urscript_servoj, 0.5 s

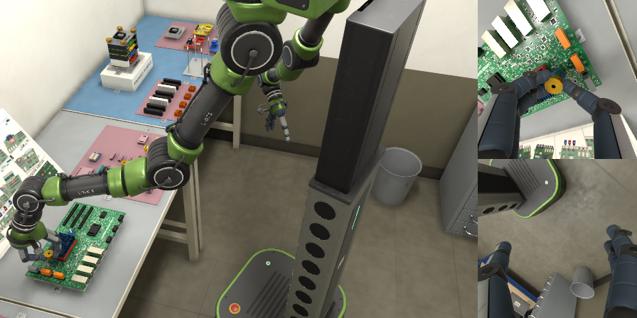R joints 35 19 32 -4 -109 -6, 293 -377 800, -26 18 -95, 83 -46 -31, 126, tips 0 -75 146, 12 74 147, -12 74 147. L joints 41 23 61 -16 -58 -146, 482 593 940, -6 -17 -98, 34 93 -18, 12, tips 0 13 144, 12 -16 146, -12 -16 146. Torso joints 835. Base. Camera -332 883 2000, 39 -60 -70, -83 -56 2
servoj([0.6142, 0.3305, 0.5613, -0.0655, -1.9051, -0.0999]) # right
rq_move(0) # right
set_thumb([0.000, -0.075, 0.146]) # right
set_index([0.012, 0.074, 0.147]) # right
set_middle([-0.012, 0.074, 0.147]) # right
servoj([0.7234, 0.4049, 1.0624, -0.2806, -1.0178, -2.5472]) # left
rq_move(230) # left
set_thumb([0.000, 0.013, 0.144]) # left
set_index([0.012, -0.016, 0.146]) # left
set_middle([-0.012, -0.016, 0.146]) # left
set_torso([0.835])
set_base([0.000, 0.000, 0.0000])

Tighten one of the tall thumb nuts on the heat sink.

servoj([0.6144, 0.3316, 0.5590, -0.0657, -1.9039, -0.0999]) # right
servoj([0.7386, 0.3906, 1.0848, -0.1137, -0.9509, -2.9022]) # left
rq_move(255) # left
set_thumb([0.000, -0.009, 0.132]) # left
set_index([0.012, 0.001, 0.139]) # left
set_middle([-0.012, 0.003, 0.138]) # left
